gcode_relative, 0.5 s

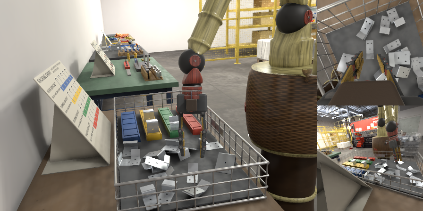R 380 448 92, -2 25 -97, 100 10 1, 47. Base. Camera 264 1210 500, 26 -91 -31, -97 -25 -6

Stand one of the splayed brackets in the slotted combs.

G91 G1 X0.0 Y-0.3 Z-10.8
